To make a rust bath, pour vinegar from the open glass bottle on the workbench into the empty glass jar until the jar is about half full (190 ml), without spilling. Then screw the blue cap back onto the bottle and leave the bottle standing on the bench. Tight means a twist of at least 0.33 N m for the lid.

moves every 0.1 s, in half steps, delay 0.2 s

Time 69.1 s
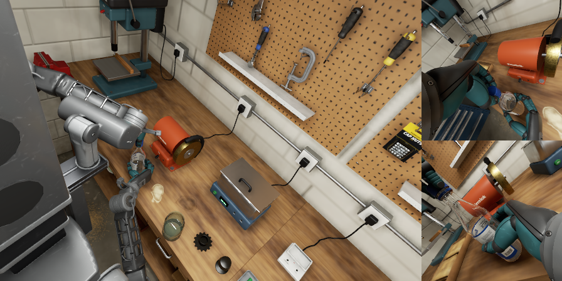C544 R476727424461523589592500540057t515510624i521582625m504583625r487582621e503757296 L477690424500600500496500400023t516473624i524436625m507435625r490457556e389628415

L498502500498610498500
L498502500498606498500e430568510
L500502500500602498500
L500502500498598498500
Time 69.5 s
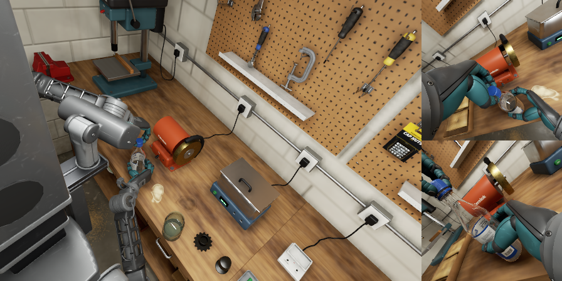C544 R476727424461523589592500540057t515510624i521582625m504583625r487582621e503757296 L476691424500600500428500431023t516473624i524436625m507436625r490457556e369641420

L500500500498596498500e491560520
L500500500498598498500e513574530
L500500500498604498500
L498500502498608498500
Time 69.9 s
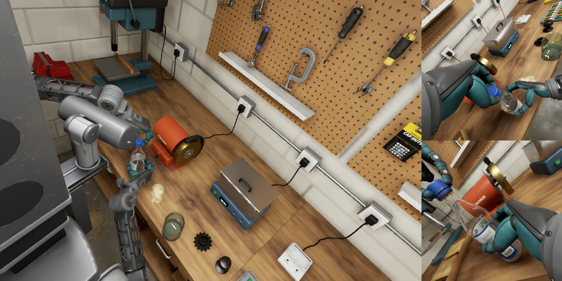C544 R476727424461523589592500540057t515510624i521582625m504583625r487582621e503757296 L476691424500600500400500492023t516473624i524436625m507435625r490457556e363653422

L498500502498612498500
L500500500498614498500
L500498500500602500500
L502498500500562500500
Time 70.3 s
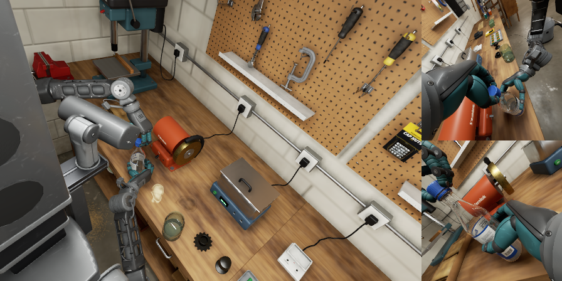C544 R476727424461523589592500540057t515510624i521582625m504583625r487582621e503757296 L476691424500600500422500562023t516473624i524436625m507435625r490457556e371662428

hold
hold
hold
Lt502467487i497518494m498515493
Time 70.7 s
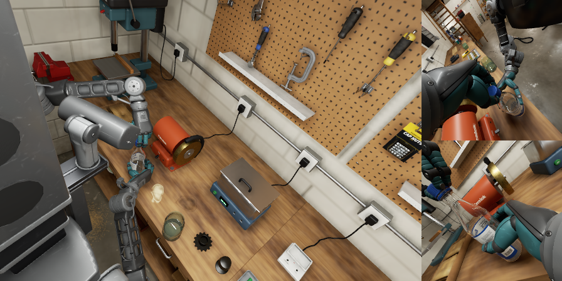C544 R476727424461523589592500540057t515510624i521582625m504583625r487582621e503757296 L476691424500600500450500586023t516473624i524436625m507435625r490457556e383665431

Lt501484496i499508498m499507497
Lt500501500i500499500m501500500
Lt500503500i500498500m501498500
Lt500504500i500496500m501496500
